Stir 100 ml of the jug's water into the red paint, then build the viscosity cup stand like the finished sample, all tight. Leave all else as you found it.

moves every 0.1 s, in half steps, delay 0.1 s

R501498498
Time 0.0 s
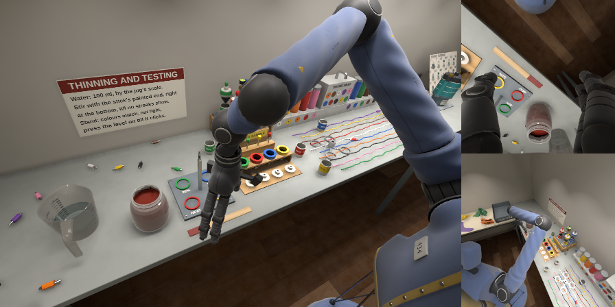C539 R506629344501600499461500408152t500408677i515590678m485590678e586522417

R501496498
R501492498e497496501
R502484496e497488501
R502476496e496482500
R502470496e496476500
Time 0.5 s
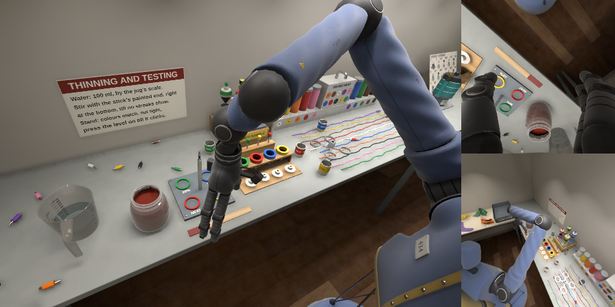C539 R506626344501600499461500408152t500408677i515590678m485590678e586519417

R499464497e497470501
R501458498e497464501
R501452498e497460501
R502446496e500456500
R502446496e500458500
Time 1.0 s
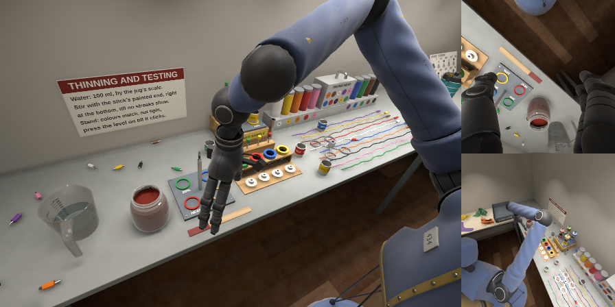C539 R506615344501600499461499408152t500408677i515590678m485590678e586508417

R502454496e497460501
R501456498e496460500
R501456498e496460500
R502456496e497462501
R502458496e497464501
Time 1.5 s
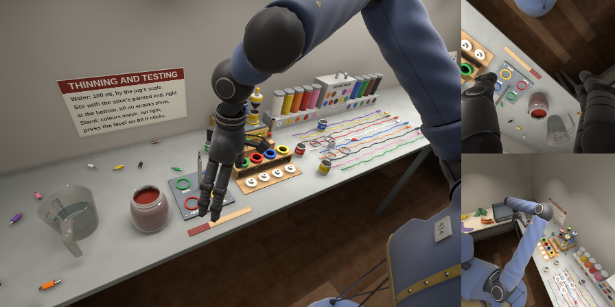C539 R506603344501600499461500408152t500408677i515590678m485590678e586497417

R502456496e497464501
R501458498e497464501
R502460496e497464501
R502460496e496464500
R502458496e495464502
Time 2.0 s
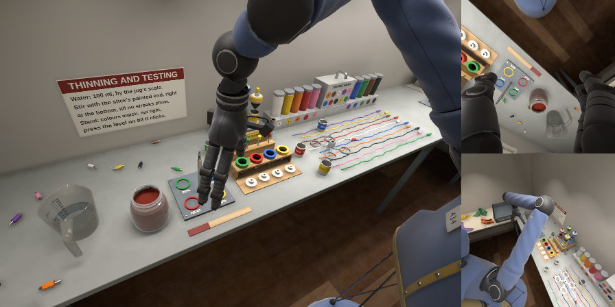C539 R506592344501600499461500408152t500408677i515590678m485590678e587486417

R501458498e495462502
R501456498e497460501
R500454496e497460501
R502452496e497460501
R502454496e497460501
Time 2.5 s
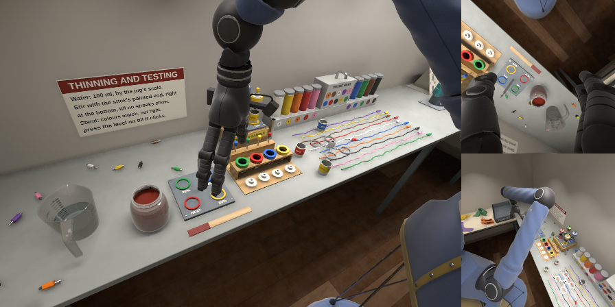C539 R506581344501600499461500408152t500408677i515590678m485590678e586475417

R502458496e497462501
R502460496e496464500
R501458498e495464502
R502454496e497460501
R502456496e497460501
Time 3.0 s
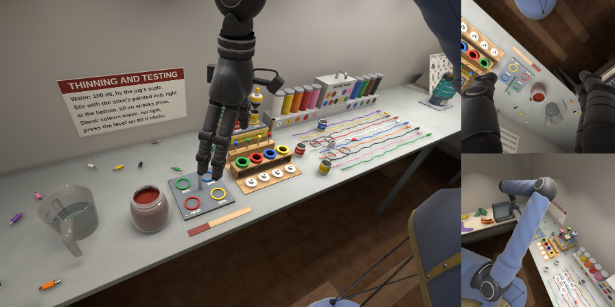C539 R506570344501600499461500408152t500408677i515590678m485590678e586464417

R502456496e497462501
R500456496e496464500
R500456496e497462501
R502456496e497462501
R502458496e496464503
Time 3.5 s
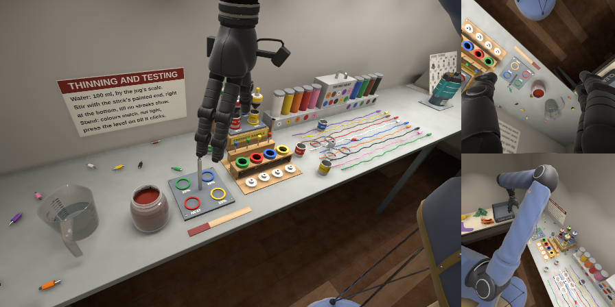C539 R506559344501600499461500408152t500408677i515590678m485590678e586452417

R502456496e497462501
R501456498e497462501
R502456496e497462501
R502458496e497464501
R502460496e495464502
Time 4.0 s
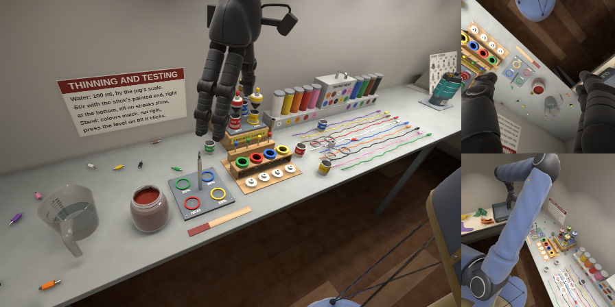C539 R506548344501600499461500408152t500408677i515590678m485590678e587442417

R502456496e495462502
R502454496e497460501
R502456496e497462501
R502462496e495464502
R500468496e492466502
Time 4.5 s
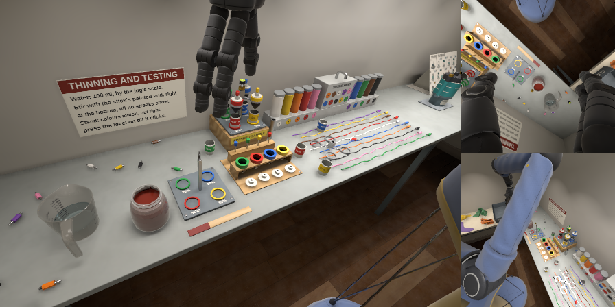C539 R506537344501600499461500408152t500408677i515590678m485590678e586431417

R500476496e492476502
R502484496e496488503
R501490498
hold
hold
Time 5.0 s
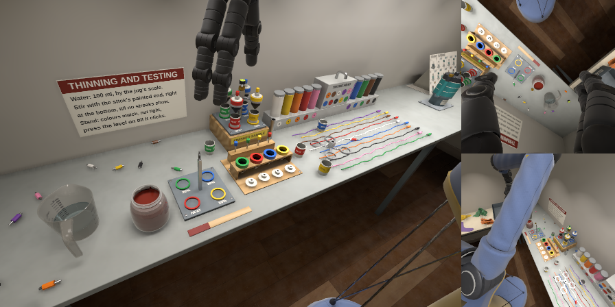C539 R506534344501600499461500408152t500408677i515590678m485590678e586427418

hold
hold
B501504497
B503512493
B506520488
B508528484
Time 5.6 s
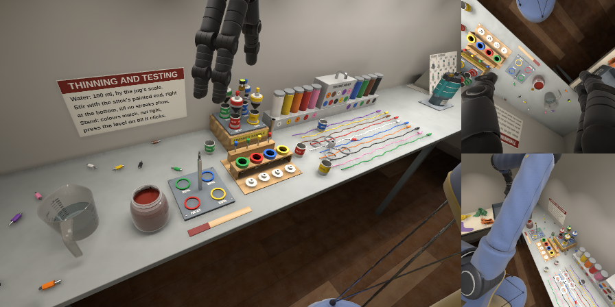C539 R505534345501600499460499408152t500408677i515590678m485590678e585427415

B510535480
R501498494 B512542475
B514548471
B516553468
B517558465
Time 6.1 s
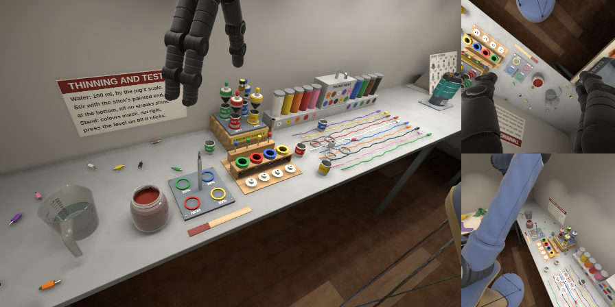C539 R495534341501600499452500412152t500408677i515590678m485590678e581427404

B518562463
B520566461
B521568460
B521570459
B521570458
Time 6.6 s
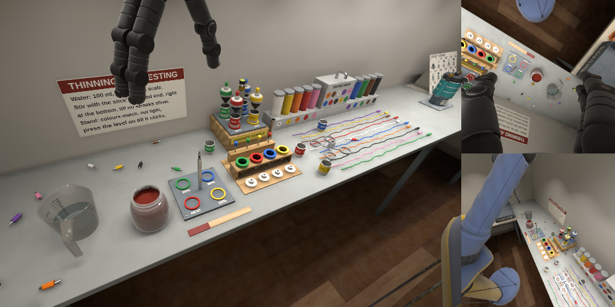C539 R479534338501600499440500420152t500408677i515590678m485590678e573427388

B521569458
B521568460
B520566461
B519562463
B517558465
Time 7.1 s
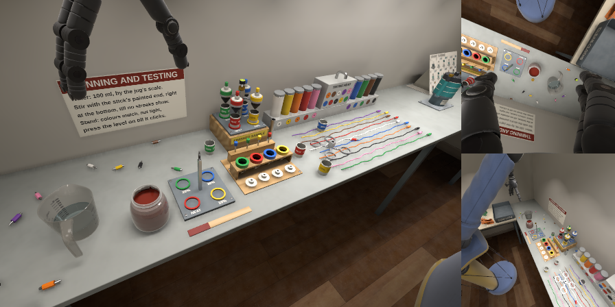C539 R463534337501600499429500430152t500408677i515590678m485590678e564427373

B516554468
B514548471
B512542475
B510535480
B508527484
